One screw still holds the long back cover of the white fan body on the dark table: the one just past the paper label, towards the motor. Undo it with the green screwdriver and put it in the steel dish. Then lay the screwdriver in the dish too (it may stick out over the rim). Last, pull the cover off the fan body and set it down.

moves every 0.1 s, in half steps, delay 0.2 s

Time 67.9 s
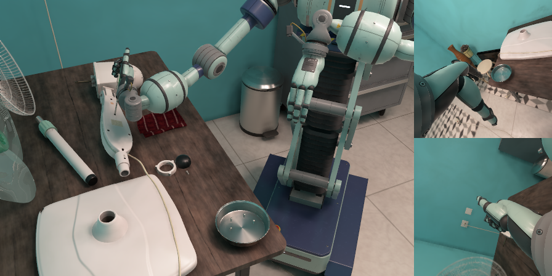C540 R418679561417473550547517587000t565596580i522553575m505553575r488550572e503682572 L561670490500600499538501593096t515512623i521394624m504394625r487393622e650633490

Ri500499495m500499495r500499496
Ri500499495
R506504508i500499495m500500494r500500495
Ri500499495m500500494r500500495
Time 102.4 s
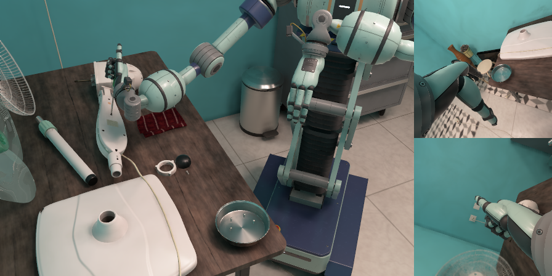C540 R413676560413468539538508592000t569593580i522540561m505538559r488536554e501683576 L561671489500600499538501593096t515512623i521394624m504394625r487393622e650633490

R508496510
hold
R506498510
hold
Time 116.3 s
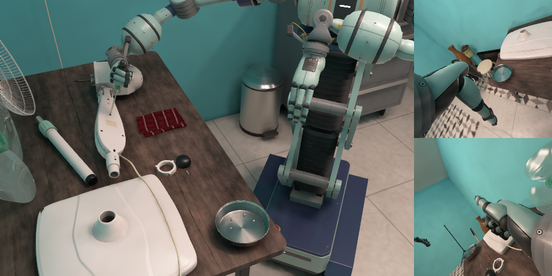C540 R446686545582514445451470418000t569593580i522540561m505538559r488535553e480660634 L562670490500600499538501593096t515512623i521394624m504394625r487393622e650633490

R509506513507478498500
R510502511505480497500
R513502507
hold
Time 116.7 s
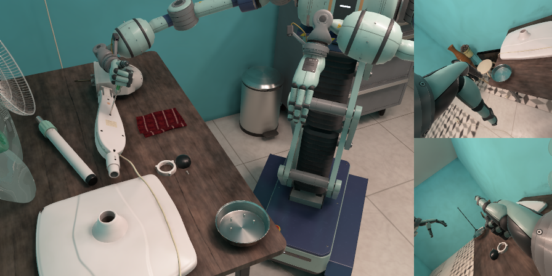C540 R448687548593520468473477407000t569593580i522540561m505538559r488535553e480663619 L562670490500600499538501593096t515512623i521394624m504394625r487393622e650633490

hold
hold
R512494503
R509488498499502496500
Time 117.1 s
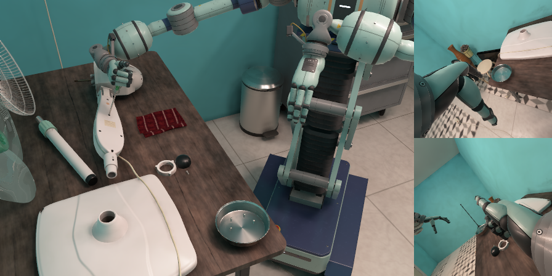C540 R447688549594520473477478405000t569593580i522540561m505538558r488535553e480664613 L561671489500600499538501593096t515512623i521394624m504394625r487393622e650633490

R513484499
R515482504498504499500
R512484501494514500500
R505488495490526499500
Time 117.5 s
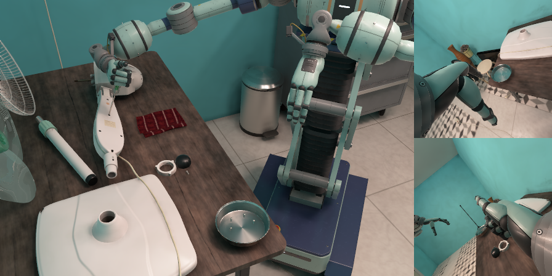C540 R447686548594519472476479405000t569593580i522540561m505538558r488535553e480663615 L561671489500600499538501593096t515512623i521394624m504394625r487393622e650633490

R501490490488534497500
R495490486486544496500
R490490485482552497500
R489490487482554497500
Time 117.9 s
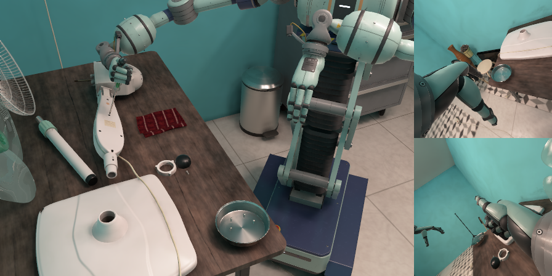C540 R447684545588516456461474412000t569593580i522540561m505538558r488535553e480660630 L561670490500600499538501593096t515512623i521394624m504394625r487393622e650633490

R489490487482554497500
R484490490482556497500
R482490491481558495500e509514519
R479488492481558495500e519554524
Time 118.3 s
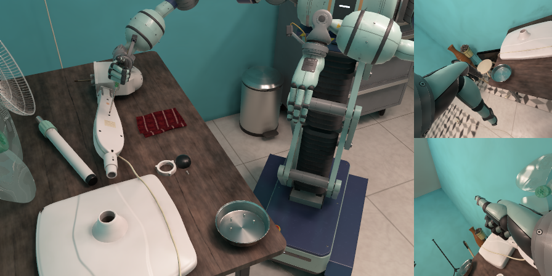C540 R443681539565506424430465437000t569593580i522540561m505538558r488535553e481652642 L561670490500600499538501593096t515512623i521394624m504394625r487393622e650633490

R478490498481558495500e532600527
R472490503480562497500e548634521
R470486503480564497500e559654495
R471484501480564497500e564658461
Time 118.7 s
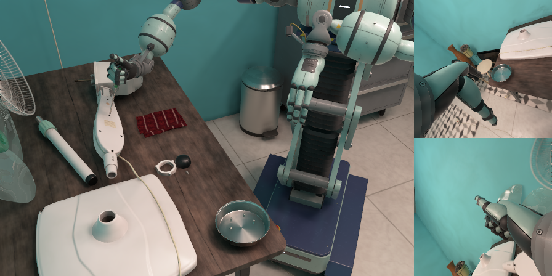C540 R436679535527492404410462478000t569593580i522540561m505538558r488535553e484657648 L561671489500600499538501593096t515512623i521394624m504394625r487393622e650633490

R472486505478566496500e564644430
R470488511478568496500
R467488516478574496500
R464490528474586495500
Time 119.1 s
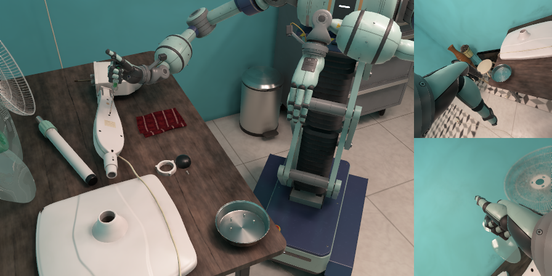C540 R427676535479477405410465528000t569593580i522540561m505538558r488535553e497687646 L561671490500600499538501593096t515512623i521394624m504394625r487393622e650633490

R463490538470598494500
R468492543469602492500e525518302
R476492545471598492500e505474307
R487494542477582494500e493450339
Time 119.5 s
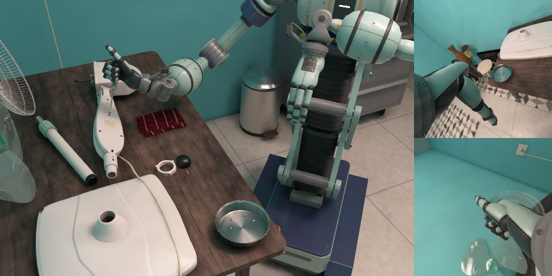C540 R417673542428463441445480581000t569593580i522540561m505538558r488535553e509706619 L561670490500600499538501593096t515512623i521394624m504394625r487393622e650633490

R496496538483566495500
R498496539485558496500
R499494537485552496500
R503498530489542495500
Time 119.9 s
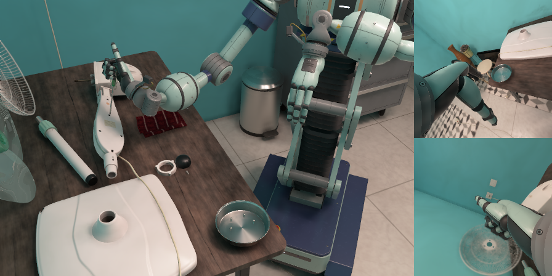C540 R412673552407462501501498600000t569593580i522540561m505538558r488535553e509700589 L561671489500600499538501593096t515512623i521394624m504394625r487393622e650633490

R505500522493530496500
R507500522492524498500
R509498521494520498500
R508500517496512499500
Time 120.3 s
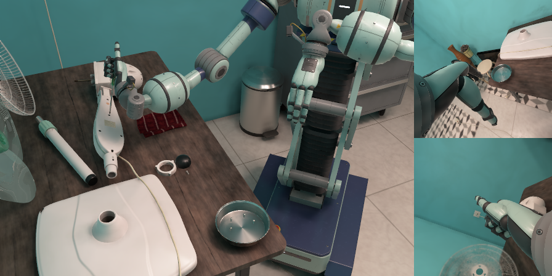C540 R412674558412467533532506594000t569593580i522540561m505538558r488535553e505686575 L561671489500600499538501593096t515512623i521394624m504394625r487393622e650633490

R509500513
R511500513
R511500513
hold
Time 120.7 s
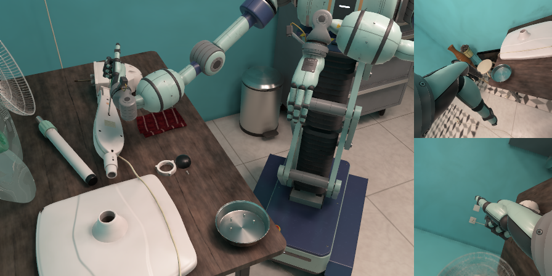C540 R412675560415468542541509591000t569593580i522540561m505538558r488535553e502677570 L561671489500600499538501593096t515512623i521394624m504394625r487393622e650633490

hold
hold
hold
hold
hold
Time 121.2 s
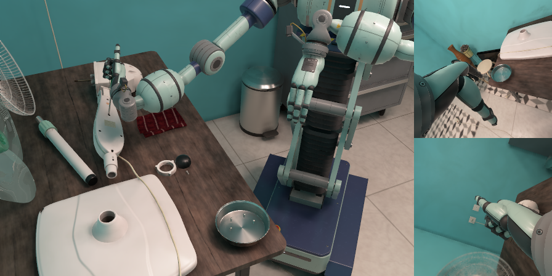C540 R411676560415468542541509591000t569593580i522540561m505538558r488535553e502677570 L561671489500600499538501593096t515512623i521394624m504394625r487393622e650633490

hold
R515494514
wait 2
R512494511
hold
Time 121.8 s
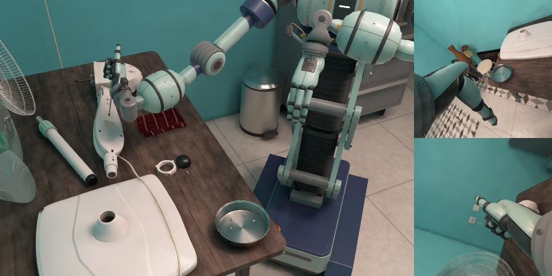C540 R412676560415468542541509591000t569593580i522540561m505538558r488535553e502678570 L561671489500600499538501593096t515512623i521394624m504394625r487393622e650633490

hold
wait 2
R512486511
R514482510501498498500
R516486510
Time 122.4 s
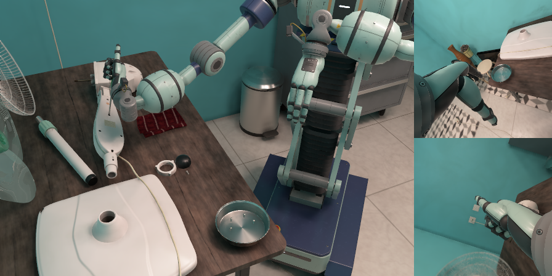C540 R412676560415468542541509591000t569593580i522540561m505538558r488535553e502678570 L561671489500600499538501593096t515512623i521394624m504394625r487393622e650633490

hold
R510494511
hold
hold
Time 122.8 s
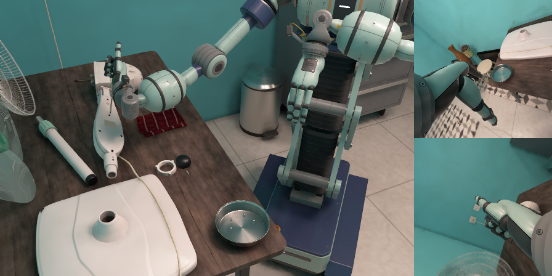C540 R412674560414468541541508591000t569593580i522540561m505538558r488535553e503681572 L561671489500600499538501593096t515512623i521394624m504394625r487393622e650633490

R508494508
Re492474481 L501504504
R508494508e491486485 L501514504e498524499
R506496508e493502486 L501524504e498534499
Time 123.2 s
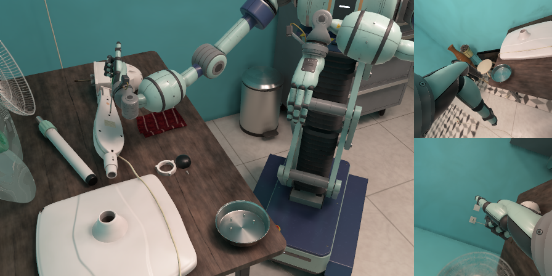C540 R412674560414468541541508591000t569593580i522540561m505538558r488535553e503681572 L561671489500600499538501593096t515512623i521394624m504394625r487393622e650633490

Re494510484 L501528502e498538499
Re496510484 L501530502e498540499
R507494506e494504484 L501526502e498536499
Re494498482 L501520504e498530499
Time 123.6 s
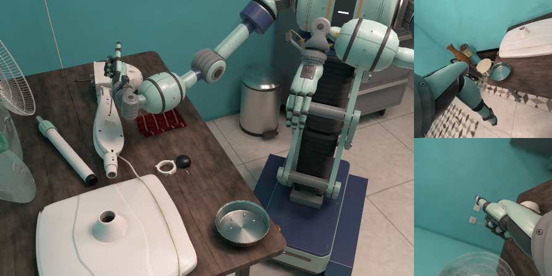C540 R412674560414469541541508591000t569593580i522540561m505538558r488535553e503687573 L561677490500600499538501593096t515512623i521394624m504394625r487393622e650638490

R504498507 L501512504e496522501
hold
hold
R507496506
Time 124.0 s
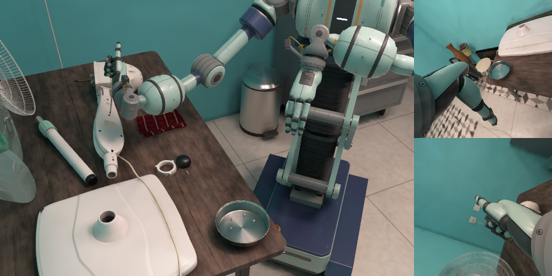C540 R412674560414469541541508591000t569593580i522540561m505538558r488535553e502692573 L561681490500600499538501593096t515512623i521394624m504394625r487393622e650643490

hold
hold
R504502507
R502506507
R500506506
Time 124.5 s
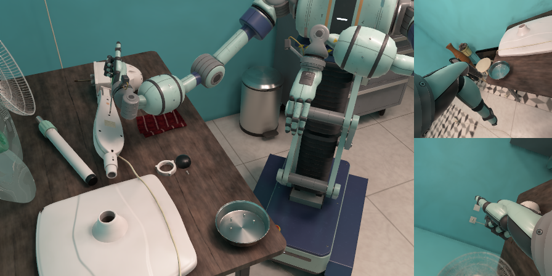C540 R412674560414468541541508591000t569593580i522540561m505538558r488535553e502692573 L561681490500600499538501593096t515512623i521394624m504394625r487393622e650643490

R502504507 L501498502
R504500507
hold
hold
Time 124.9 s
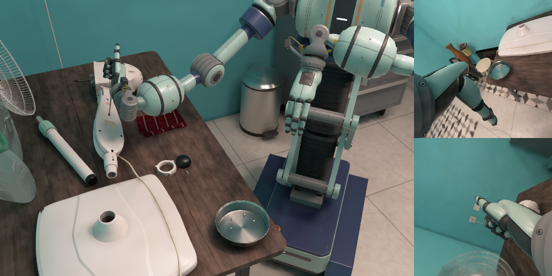C540 R411676560414468541541508591000t569593580i522540561m505538558r488535553e502691573 L561681490500600499538501593096t515512623i521394624m504394625r487393622e650643490

hold
R507498506
hold
R506500508
R504500507
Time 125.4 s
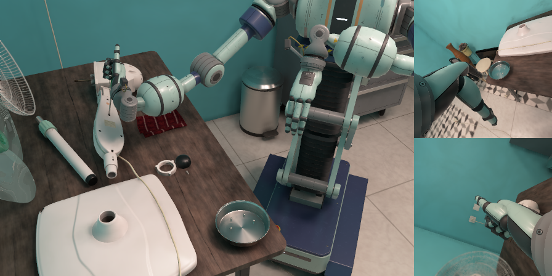C540 R411676560414468541541508591000t569593580i522540561m505538558r488535553e501690572 L561681489500600499538501593096t515512623i521394624m504394625r487393622e650643490

R504500507
R506500510
R506504510
hold
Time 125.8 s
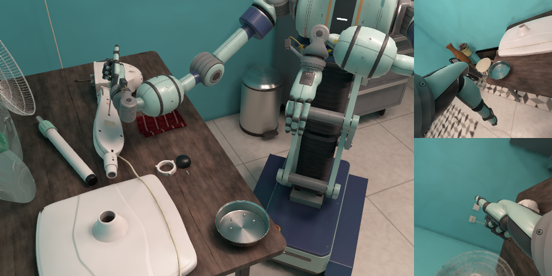C540 R411676560414469541541508591000t569593580i522540561m505538558r488535553e501689572 L561681490500600499538501593096t515512623i521394624m504394625r487393622e650643490

R508504508
hold
hold
R510506511
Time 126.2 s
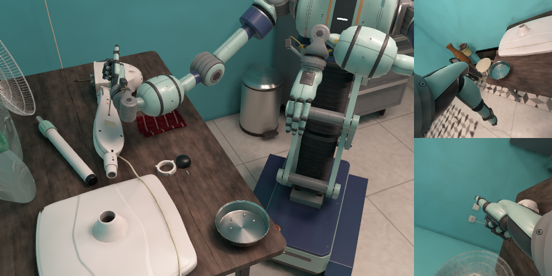C540 R411677560414469541540508591000t569593580i522540561m505538558r488535553e501689572 L561680490500600499538501593096t515512623i521394624m504394625r487393622e650643490

R510508509501498502500
R508508502504488501500
R503508495508478502500
R502506486512464503500
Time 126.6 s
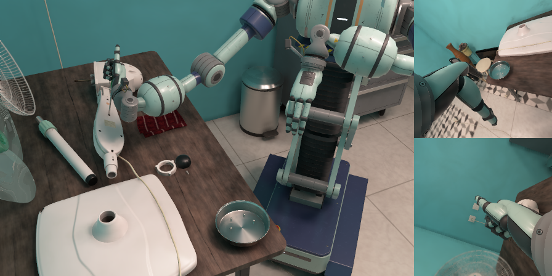C540 R411677560414468539539509592000t569593580i522540561m505538558r488535553e502691573 L562680490500600499538501593096t515512623i521394624m504394625r487393622e650643490

R502506478515452504500
R505506474517448507500
R507508473517446507500
R511510472517444507500e508536572
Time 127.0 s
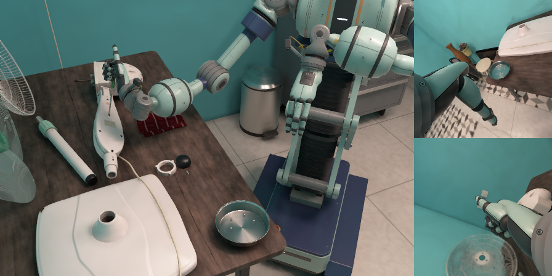C540 R411676555407464511511502599000t569593580i522540561m505538558r488535553e506704582 L561681490500600499538501593096t515512623i521394624m504394625r487393622e650643490

R513510474517446507500
R513512474517446505500
R515512475517444505500
R518514478515444504500
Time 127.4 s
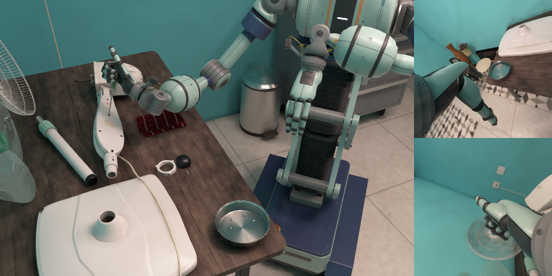C540 R413676547413461470472489596000t569593580i522540561m505538558r488535553e508713600 L561680490500600499538501593096t515512623i521394624m504394625r487393622e650643490

R517514482515446504500
R514514485512456501500e478480558
R511514490508468500500
R505512497504480501500
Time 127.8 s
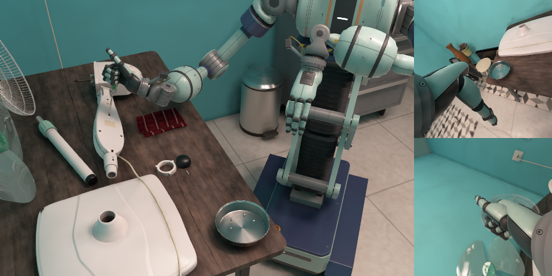C540 R418677541433465435439476576000t569593580i522540561m505538558r488535553e507714620 L562680490500600499538501593096t515512623i521394624m504394625r487393622e650643490

hold
hold
hold
R504512499501488498500
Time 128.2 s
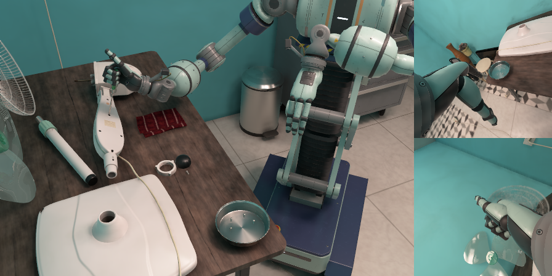C540 R419677539441467426431473567000t569593580i522539561m505538558r488535553e504711628 L562680490500600499538501593096t515512623i521394624m504394625r487393622e650643490

R512514495506474500500
R518516494510460503500
R524518494512448501500
R528520495514442502500
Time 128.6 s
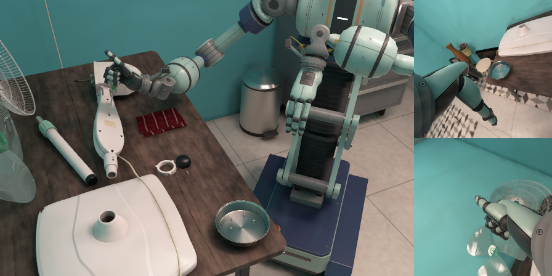C540 R421678537451471418423469556000t569593580i522539561m505538558r488535553e503709633 L562681490500600499538501593096t515512623i521394624m504394625r487393622e650643490

R528520497515442500500e455422544
R529520499516442500500e446400533
R532520504516440500500e440382515
R532518511517440498500
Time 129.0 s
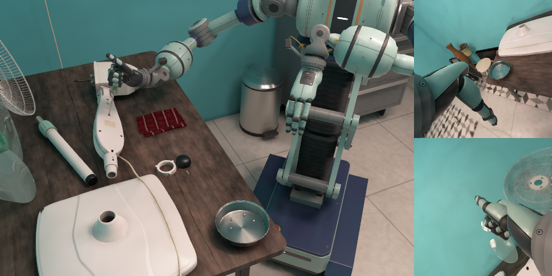C540 R429680535489482402409462517000t569593580i522539561m505538558r488535553e496695648 L562680490500600499538501593096t515512623i521394624m504394625r487393622e650643490

R531516516515442498500
R524510521511450499500
R517506523507464498500e475450462
R510504523501480496500e491490479
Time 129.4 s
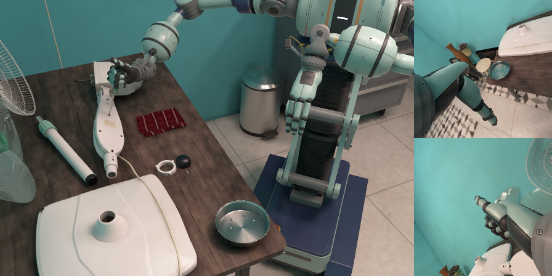C540 R437683534531496405412460473000t569593580i522540561m505538558r488535553e485666650 L562680490500600499538501593096t515512623i521394624m504394625r487393622e650643490

R506502524497490495500e502522499
hold
hold
R512506524499486498500
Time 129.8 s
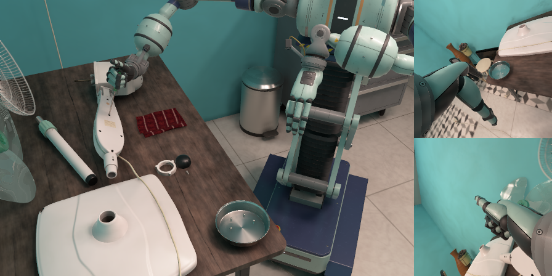C540 R438684535541501409416462461000t569593580i522540561m505538558r488535553e480653644 L562681490500600499538501593096t515512623i521394624m504394625r487393622e650643490

R518508525502472499500
R526510527507458498500
R529514530511448499500
R529514530513444499500
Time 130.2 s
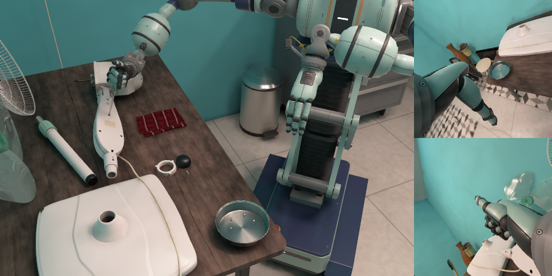C540 R440684536552505415422463450000t569593580i522540561m505538558r488535553e480654644 L562680490500600499538501593096t515512623i521394624m504394625r487393622e650643490

R526514526513446499500
R518516525513450499500
R510518525511456497500
R506522526511460497500
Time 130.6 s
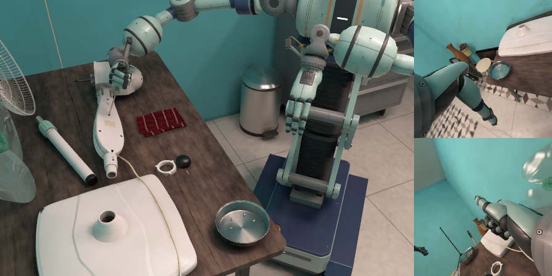C540 R445687542579515441447469421000t569593580i522540561m505538558r488535553e480663640 L561680490500600499538501593096t515512623i521394624m504394625r487393622e650643490

R508516523511462497500
R513508520509466496500r499504494
R513504514506478493500
hold
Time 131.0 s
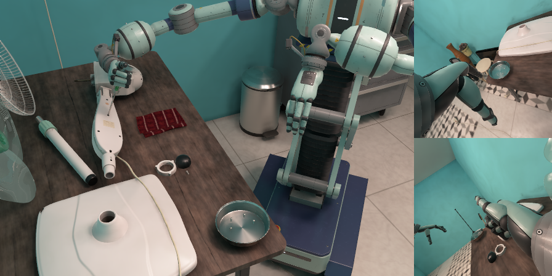C540 R447688547592521466471477407000t569593580i522540561m505538558r488535553e479670626 L562680490500600499538501593096t515512623i521394624m504394625r487393622e650643490

hold
hold
R505496503497500495500
R502488501
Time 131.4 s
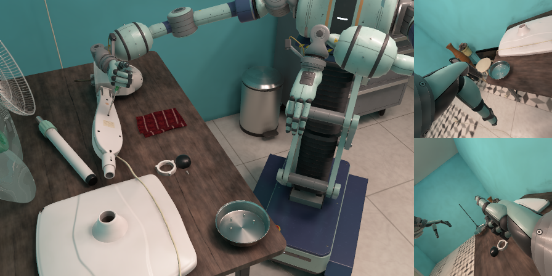C540 R447688548594521472476479405000t569593580i522540561m505538558r488535552e479671621 L561680490500600499538501593096t515512623i521394624m504394625r487393622e650643490

R506484502499502496500
R512482503499504498500
R508484500492518498500
R501486490486534496500e504482555
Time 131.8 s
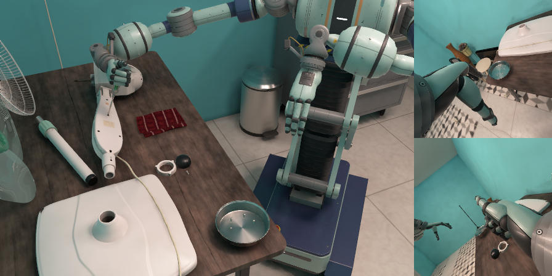C540 R447686547594520471475479406000t568593580i522539561m505538558r488535552e479670621 L561681489500600499538501593096t515512623i521394624m504394625r487393622e650643490

R495490486485546496500e502464563
R491492487484550498500
R489492487484552498500
R488490484483552495500
